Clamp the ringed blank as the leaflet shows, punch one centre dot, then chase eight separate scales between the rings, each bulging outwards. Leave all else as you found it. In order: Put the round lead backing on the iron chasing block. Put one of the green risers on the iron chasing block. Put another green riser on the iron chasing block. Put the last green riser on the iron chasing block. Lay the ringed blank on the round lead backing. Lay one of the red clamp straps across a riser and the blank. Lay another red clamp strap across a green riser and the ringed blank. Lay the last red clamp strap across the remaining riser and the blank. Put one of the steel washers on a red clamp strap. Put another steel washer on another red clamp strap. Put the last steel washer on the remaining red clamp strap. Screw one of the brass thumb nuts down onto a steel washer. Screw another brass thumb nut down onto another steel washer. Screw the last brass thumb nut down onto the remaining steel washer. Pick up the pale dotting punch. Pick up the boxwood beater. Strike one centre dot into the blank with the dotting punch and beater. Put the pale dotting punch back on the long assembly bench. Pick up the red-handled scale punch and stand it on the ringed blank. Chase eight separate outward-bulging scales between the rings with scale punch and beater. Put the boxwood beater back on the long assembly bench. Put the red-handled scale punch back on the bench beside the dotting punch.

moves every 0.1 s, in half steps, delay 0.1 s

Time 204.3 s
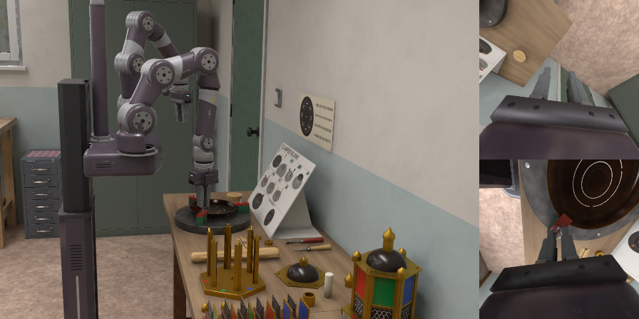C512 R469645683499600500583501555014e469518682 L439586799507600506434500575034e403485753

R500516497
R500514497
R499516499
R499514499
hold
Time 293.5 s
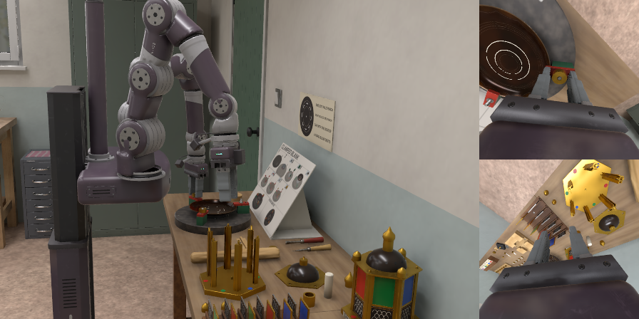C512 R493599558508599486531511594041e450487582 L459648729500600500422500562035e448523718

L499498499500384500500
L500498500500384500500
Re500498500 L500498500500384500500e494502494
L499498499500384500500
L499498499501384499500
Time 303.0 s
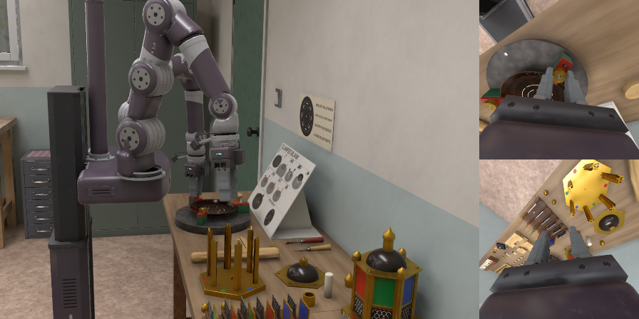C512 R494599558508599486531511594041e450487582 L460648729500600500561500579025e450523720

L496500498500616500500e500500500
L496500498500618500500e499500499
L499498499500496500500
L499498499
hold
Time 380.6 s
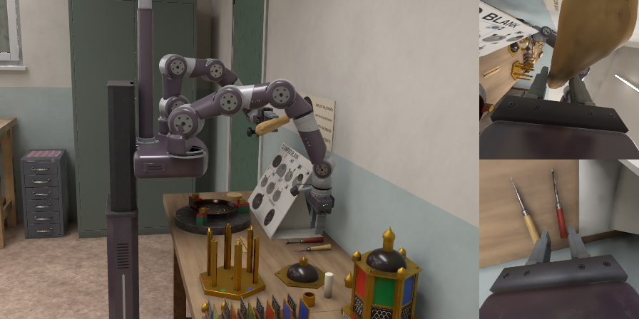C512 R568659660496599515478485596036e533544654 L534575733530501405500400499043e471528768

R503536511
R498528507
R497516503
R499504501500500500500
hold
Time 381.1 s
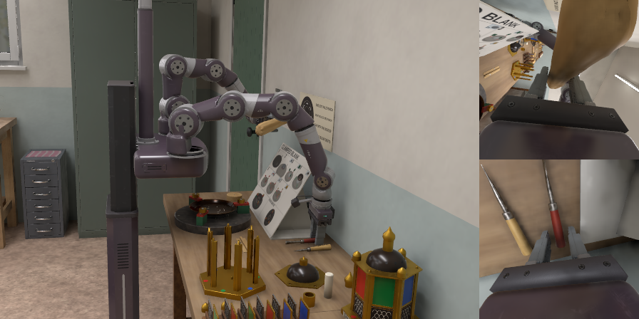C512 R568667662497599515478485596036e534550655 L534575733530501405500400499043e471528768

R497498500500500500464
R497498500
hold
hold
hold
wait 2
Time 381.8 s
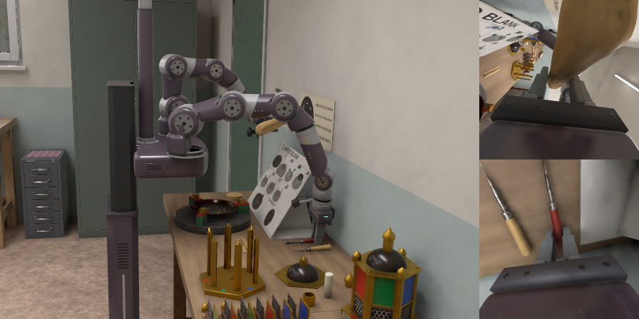C512 R568667662496599515478485596019e534550655 L534575733530501405500400499043e471528768

R497472494 L495512489
R495446486 L492526474
R484426474 L488536464499498499500
R470414465 L486540459
R464404468 L485534464
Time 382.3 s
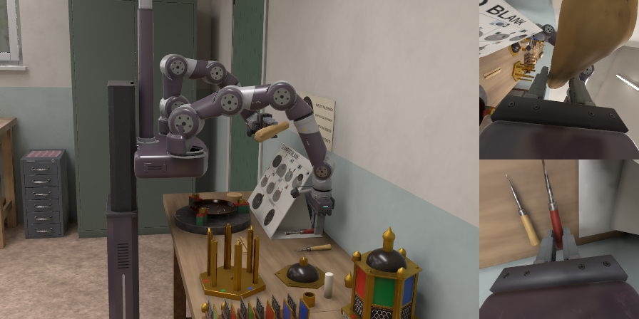C512 R566652657497599515478485596019e530536652 L533583726531500405499400500043e472531766

R464400476e480452491 L488524476e523500498
R465396484 L490512490
R465394486 L496504498
R465394489
R468404489
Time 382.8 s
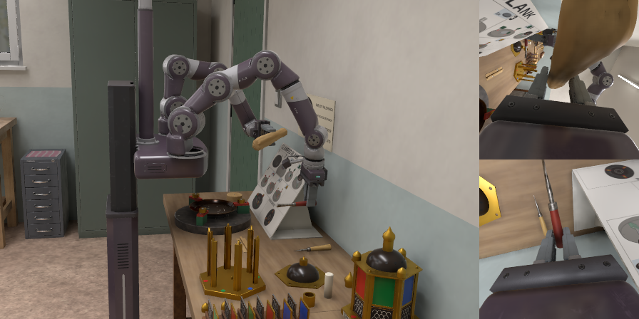C512 R557625653497599515478485596019e516513650 L531587723531500405500400500043e475531766

R480442491
R492488494
R473528509
R447546523e506502506
R443540524e504500507
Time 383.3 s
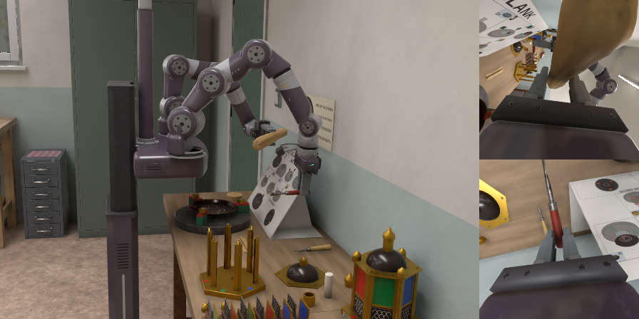C512 R549624653496599515478484596019e512509651 L532587723531500405500400500043e475531766

R456526517
R476514509
hold
R497498500
hold
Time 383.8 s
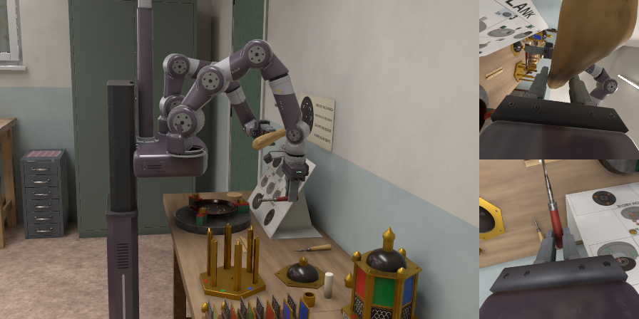C512 R544628656496599515478484596019e512509652 L531587723531500405500400500043e475531766

hold
B494500500
B483501500
B471502500
B460502500
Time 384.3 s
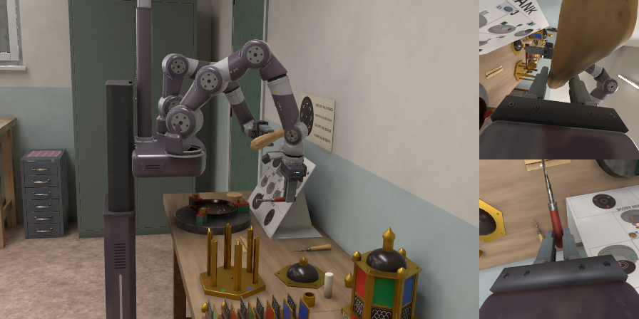C512 R538628655496599515478484596019e506509650 L526587722531500405500400500043e469530765

B451502500
B443503501
B438503501
B435503500
B434504500
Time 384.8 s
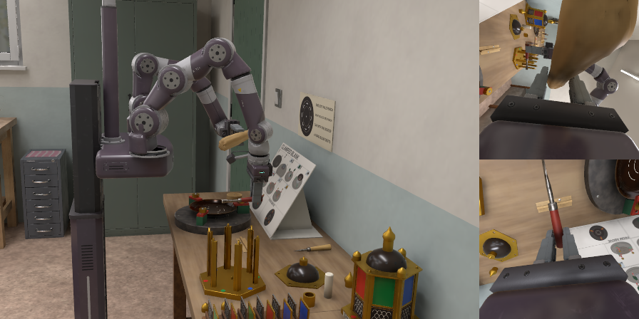C512 R511628650496599515478484596019e483509647 L498586717531500405500400500043e445530761

B435504500
B440503500
R501500501 B445503500
L503498500 B453503501
B463502501
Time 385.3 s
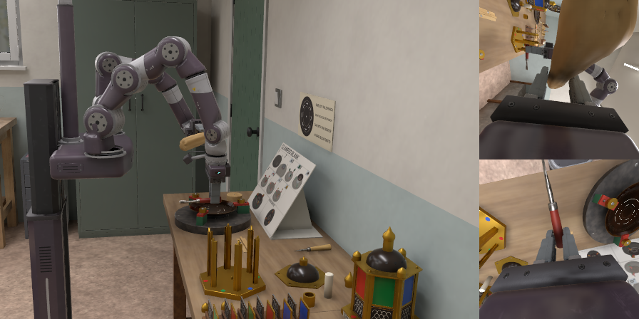C512 R476627644497599515478484596019e445509640 L463586711531500405499400499043e408531755

B474501500
B485501500
B495504500
B500515499
B502529498
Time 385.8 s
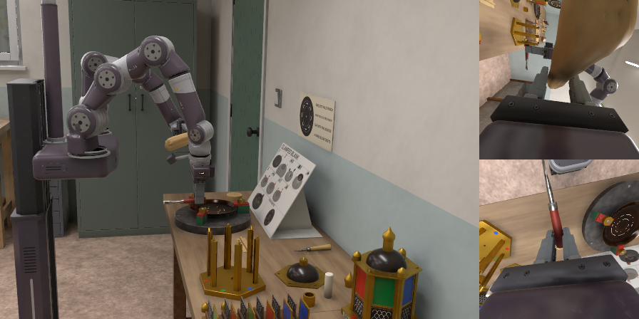C512 R468628644496599516478484596019e437509641 L456586711531501405500400499043e400531756

B501536497
B500532498
B499518499
hold
L503498477501500501500
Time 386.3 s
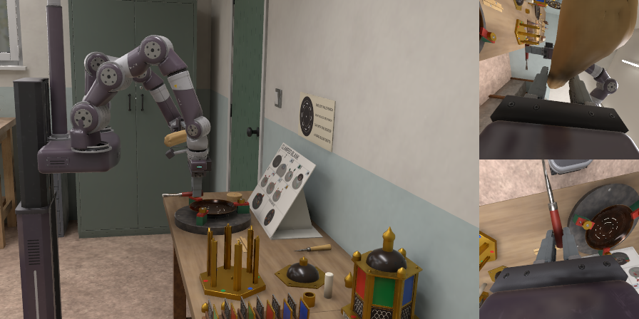C512 R465627659497599514478485597019e434509653 L453586726531500405499400500043e398531767

hold
hold
hold
hold
hold
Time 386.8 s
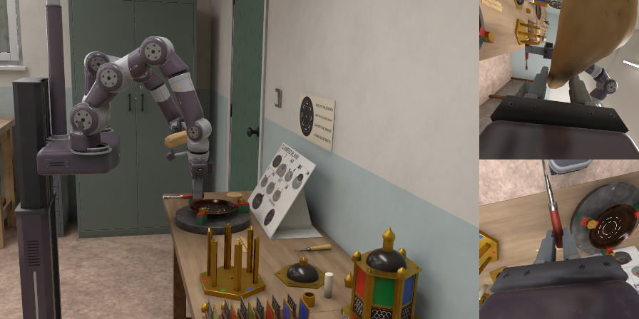C512 R465628657496599515479485596019e434509653 L453586724531500405500400500043e398531767

hold
hold
R502482479492512488500 L518502505
R504466460485522476500 L535504511
R508468465482522473500 L538504511
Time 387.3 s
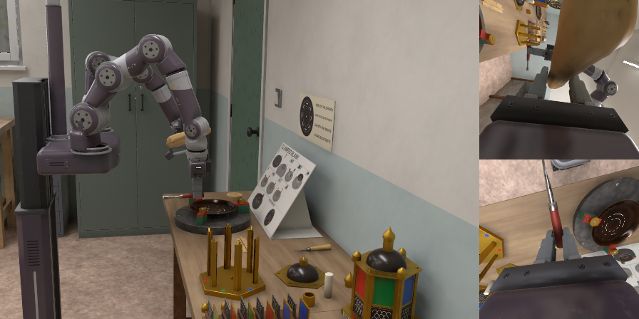C512 R466624652506599510486491599019e430506652 L458587725530500405500400500043e401533768

R509480478485516476500 L531504509
R510486482486512477500 L529504508
R510486482488512478500 L529504508
R513484488489512477500 L529502508501500499500
R517482492487512466500 L542506510
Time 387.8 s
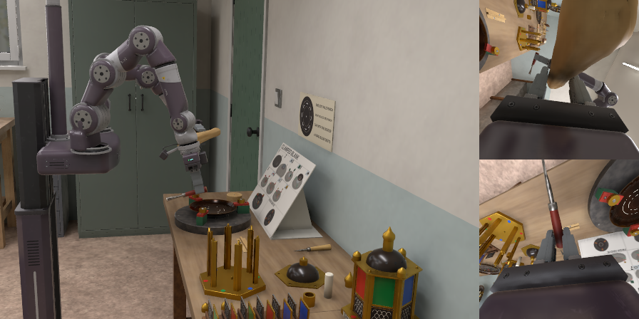C512 R470620647528596496498505600019e425501654 L467589727530501405500400499043e406537769

R527476496479514446500e504498527 L563510514
R533470521479510432500e517516541 L577516518
R537468559486498425500 L580518518
R532472589493486426500 L566516514
R520476608502478432500 L548510510
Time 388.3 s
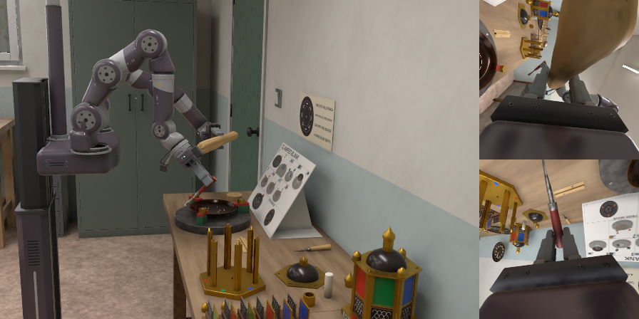C512 R479613657576563483508516598019e431508666 L486594730529501404500400499043e418549772

R510484618509474442500 L527504505497498500500
R500490622513470449500 L508498503
R493498620514468457500 L499496501
R487504620515468461500
R486512616515470466500
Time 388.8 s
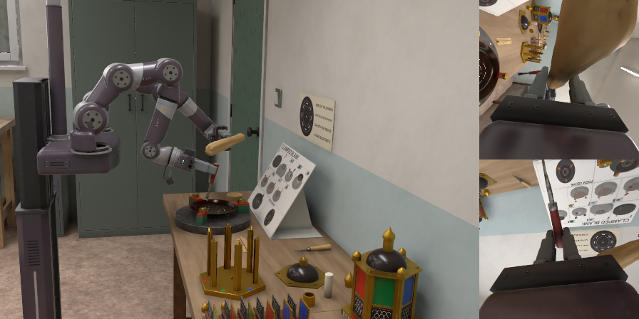C512 R480611688597523510488506599019e437531689 L489594731530500405500400500043e420552772

R486520613516470471500
R486532590512474478500
R490544553507484487500
R495552527504492493500
R497550508
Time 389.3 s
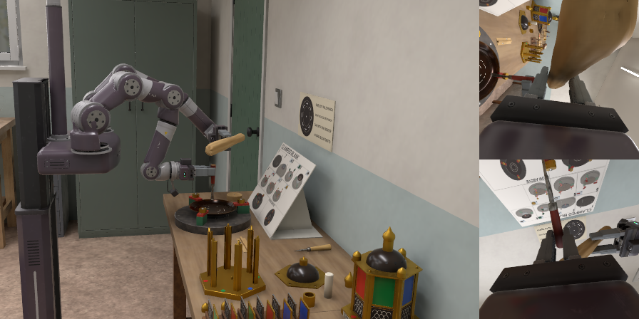C512 R478620708596504529471500596019e436552702 L490595731530500405500400500043e420552772

R497538500
hold
hold
hold
hold
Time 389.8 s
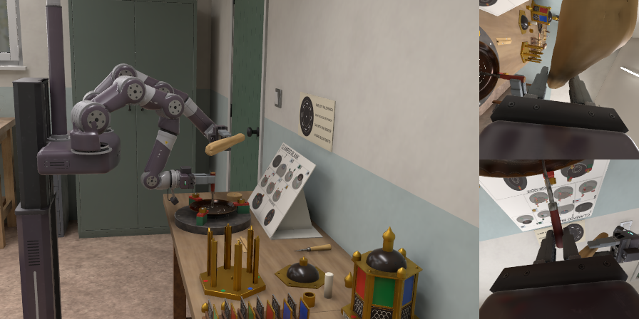C512 R478625708596504529471500596019e437557702 L490595731530500405500400500043e420552772

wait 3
R499506499501500499500e497510491 L499522499e501500501
R499512499502500496500 L499548499
R499514499 L499566499
R499510499 L499568499
R499504499 L496554498
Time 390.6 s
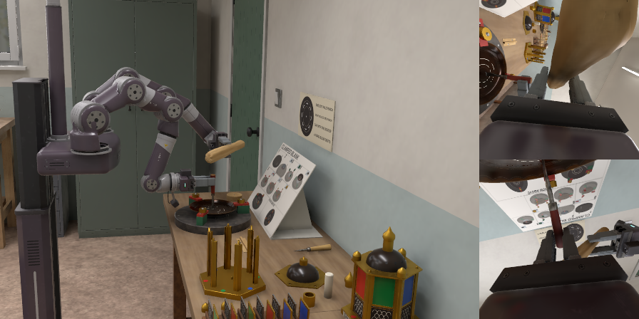C512 R478628708596502529471500596019e436560702 L490604731530500405500400500043e423558773

Re497498491 L496534498e496540498
L496522498e494532500
L496518498
L499516499
L500514500
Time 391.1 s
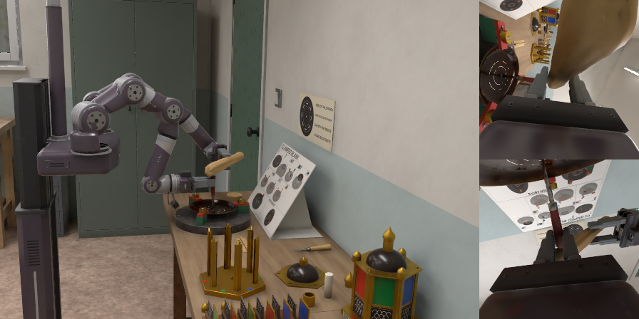C512 R478628708596502529471500596019e436561701 L489615731530500405500400500043e423569773

L499508499
hold
L497500497
hold
R499500499500498500515
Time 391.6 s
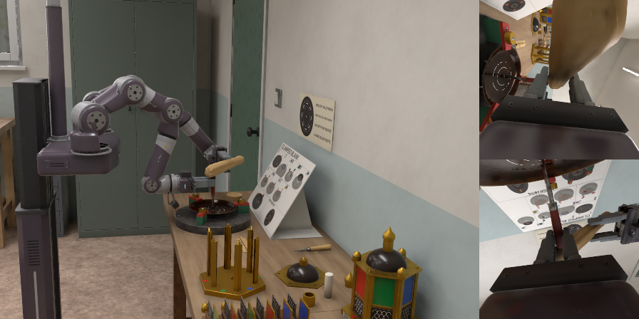C512 R478629708596502529471500596019e436561701 L490616732530499405500400501043e423571773

hold
hold
hold
R499498499500504503500
R500502497498514510500
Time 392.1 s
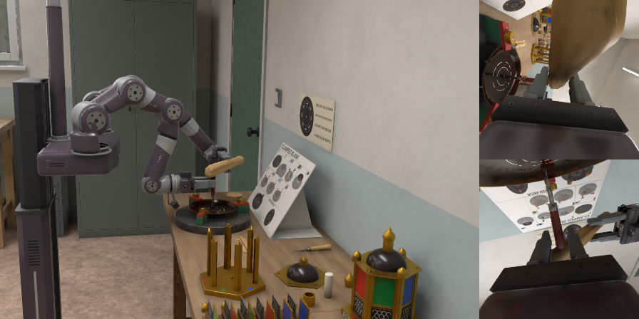C512 R478629708596503529471500596034e436561701 L490616731530499405500400501042e423571773

R500508497495524521500
R500514497495538532500
R502516496496550542500
R497518494500556547500
R496518496503558547500
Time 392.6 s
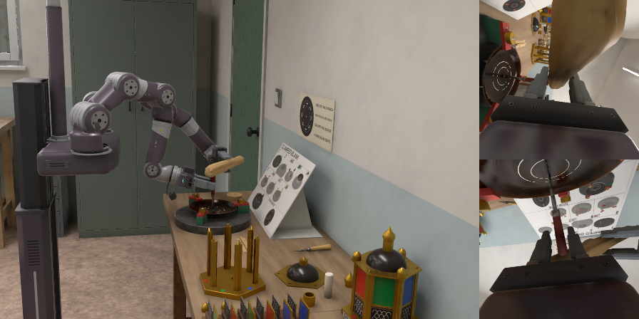C512 R479633707595532493507500600034e425545713 L489616732530499405500400501042e423571773

R496514496508562537500
R497508497508562523500
R496504498504550510500
R494500500501534504467
R496498498501518501500
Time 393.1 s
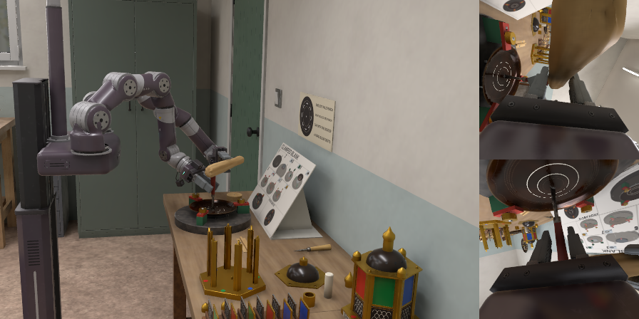C512 R478635707574549455552500585032e422540718 L490616732530499405500400501042e423571773

hold
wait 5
R499500496
hold
hold
L499480496
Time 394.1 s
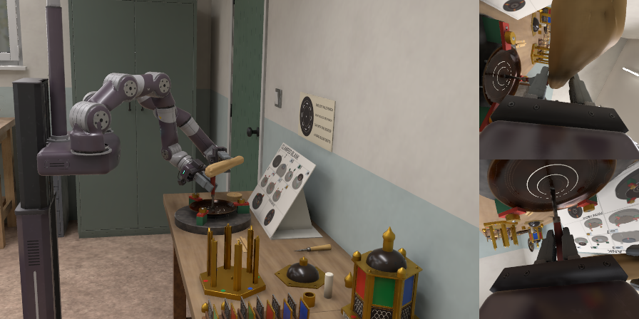C512 R478635707573549453554500584017e422540718 L489616732530499405500400501042e423571773

R499498496 L500462492
R499496496 L503452477
R499492493 L505454462
R501490480 L505462462
R504494466 L502472473500500500500
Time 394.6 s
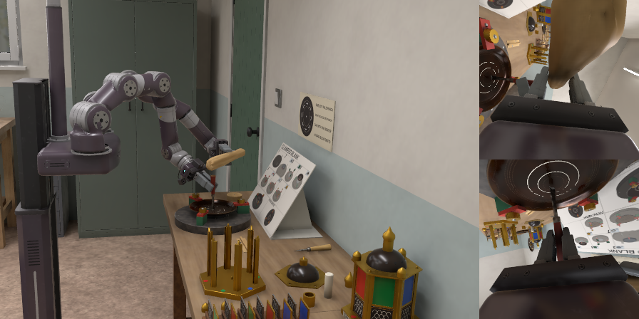C512 R478634705573550453554500584017e423539717 L491607725530500405500400500042e423561769

R505496465 L500484486
R502498468
R500504483
R499510493
hold
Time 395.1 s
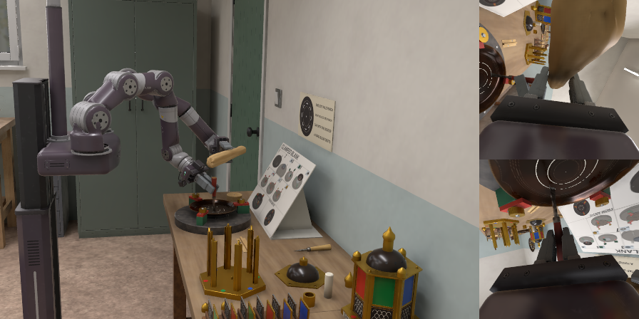C512 R479635699573549453554500584017e425539715 L491605724530500405500400499042e423560768

L497498497
hold
hold
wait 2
L496478501490500498500
L496460504479500498500
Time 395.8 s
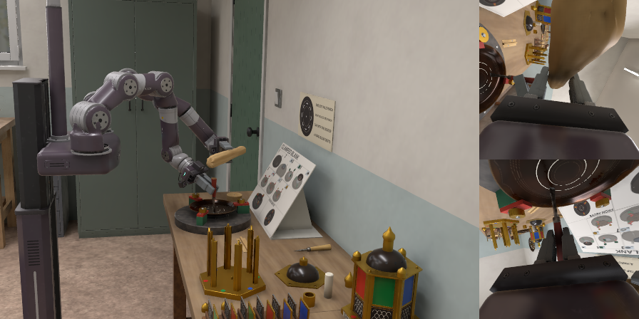C512 R479635699573549453554500584017e425539715 L491605724530500405500400500042e423560768

L496446507469502499500
L496442507465502498500
L496450507470500498500
L496466504479500498500
L496480501
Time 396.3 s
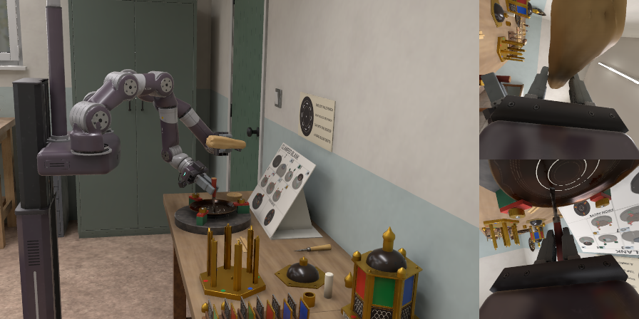C512 R479635699573549453554500584017e425539715 L491592726530475408499403526042e423561769

L499514496504500499500
L500636486547500503500
L500718483575498506500
L499546496516498502500
L497330511445500497500e489456497
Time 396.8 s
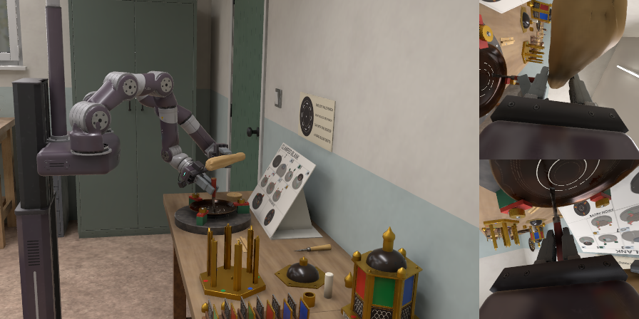C512 R479635699573549453554500584017e425539715 L491618724530501405501400499045e424569769

R496496498e503502500 L504336513453500495500e493452498
R497490497500496500500 L508456506494502497500
R506490503500482500500 L520536501523500501500
R514494506501464499500 L525552501532498502500
R515496507500444497500 L518546499530498502500
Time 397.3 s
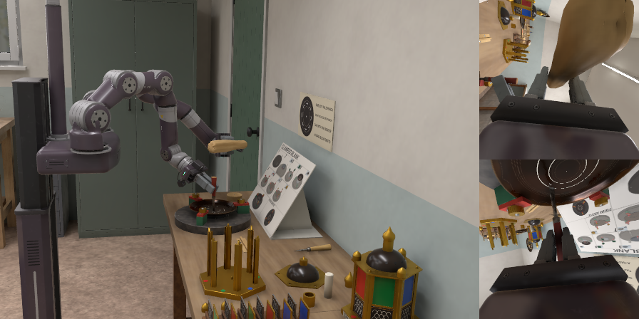C512 R480634699577549460546500589017e426537712 L494599726530488405499401512042e424564770

R514496509500430497500 L510530499520500501500
R514496512501424499500 L504512499510500499500
R512498513500428500500 L500502497503500500500
R510498510500444500500
R506498506501462499500
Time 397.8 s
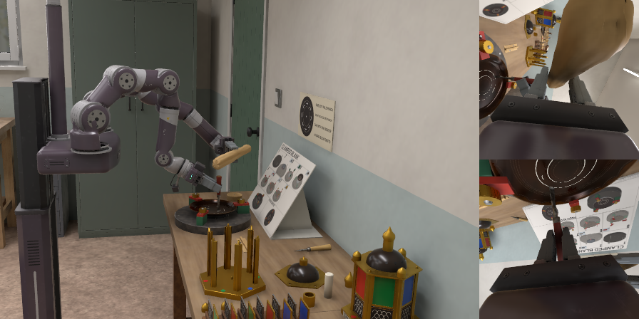C512 R484634703586549511487500599017e435536695 L497606726530501405500400499042e425564770

R501504501501480499500
R500508500500492500500
R499506501
hold
hold
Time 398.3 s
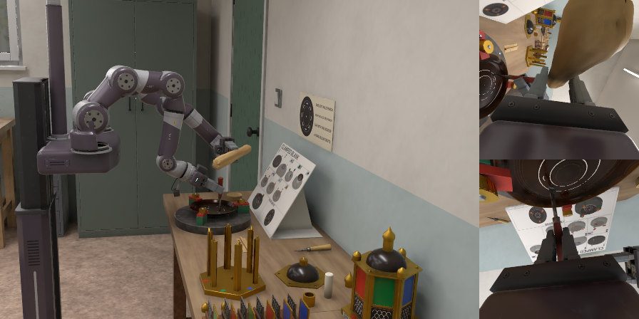C512 R485635703584549523474499597017e438538691 L497605726530501405500400499042e425564770

R497500497
L497494500497500500500
L498478504489500500500
R499502499 L498460510479500498500
L497444514470500498500
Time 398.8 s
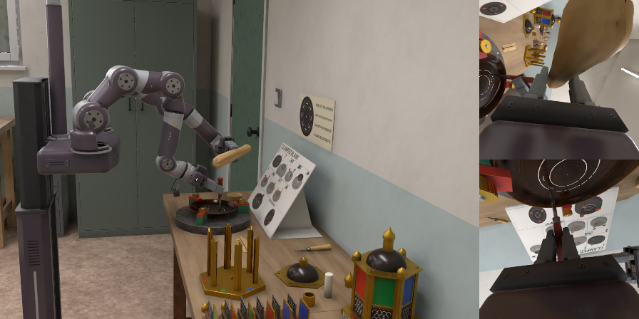C512 R485635703584549523474499597017e438538691 L497603727530495405500400505042e425565770

L497438514466502499500
L498448513470502498500
L498462510479500498500
L497478506489500500500
L497514497504500499500
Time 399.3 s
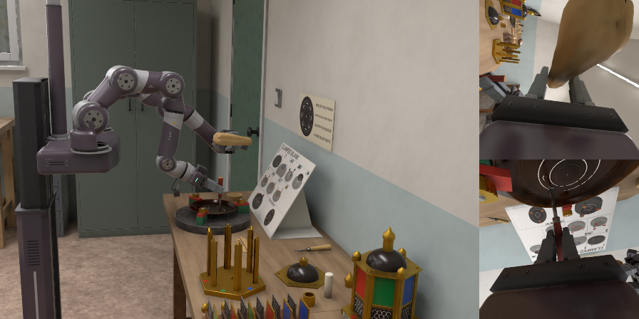C512 R485635703584549523474499597017e438538691 L497590731529472408499404528042e426566771

L500638486548500501500
L502718482576500505500
L500544497514498503500
R499500499 L495330513443498498500
R496496498 L497338517
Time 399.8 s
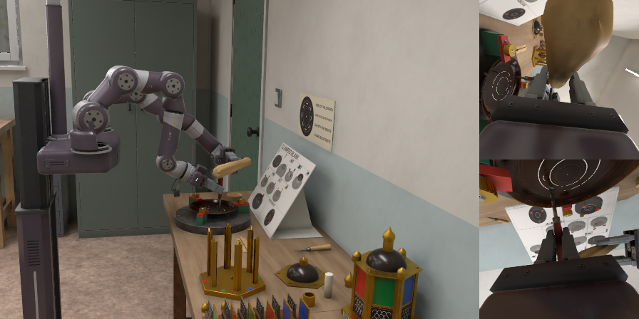C512 R486635703584549523474499597017e438538691 L497607730530490405500401511042e426568772

R496492498500498500500 L498460513497502497500
R500490506500484500500 L507534513521502499500
R504494513500468500500 L508552514530500502500
R505496517501450499500 L505546511527498502500
R502496520501436499500 L503528506520498501500e497506503
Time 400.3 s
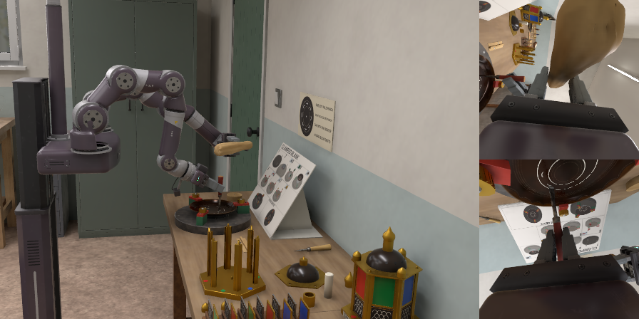C512 R486634706579549536459499591017e441537682 L498602734529493404500400507042e426567774

R498494518501432499500 L499512501511500500500
R498496516501436499500 L497502500
R500496511500450500500
R500500508499466499500
R498506504499482499500
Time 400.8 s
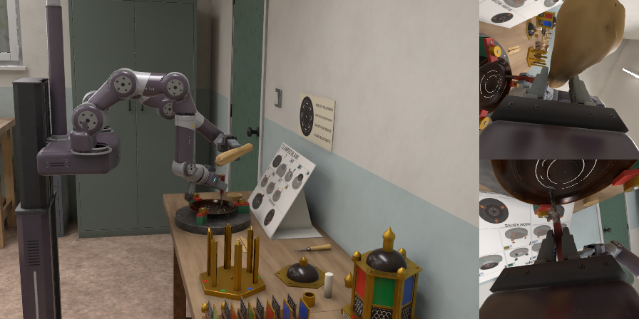C512 R486634710551548572419499558017e447537667 L499605734529501404500400499042e426568774

R497508500500494500500
R497506500
hold
hold
hold
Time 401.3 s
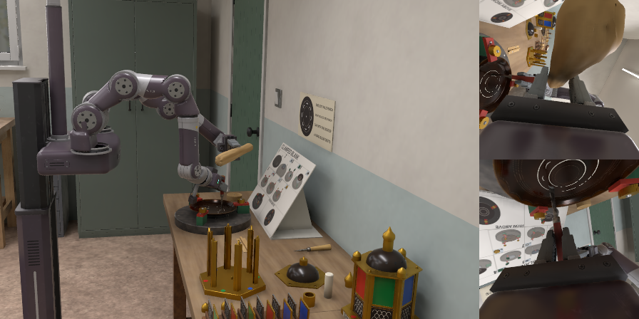C512 R486635711547548574416499554017e448539666 L499605734529501404500400499042e426568774

R499498499 L498478504489500500500
R497494500 L497458508477500499500
R499492501501500499500 L497446514470500498500
R500494503504500496500 L495440515465500498500
R500500503 L495448513470500498500
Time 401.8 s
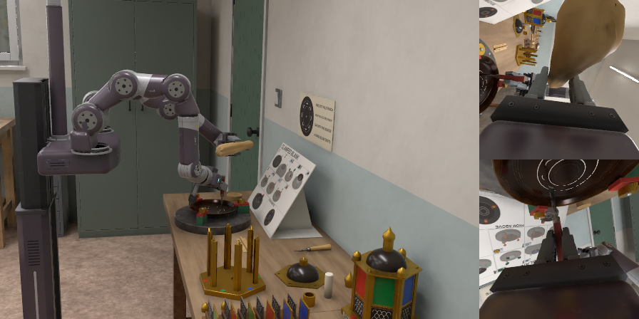C512 R486634711547547574416499554017e448539666 L499596737529484406499401516042e426569775

R499506501 L497462508479500498500
L497478503
L497514497504500499500
R497502497 L499638487547500503500
L500720483575500503500
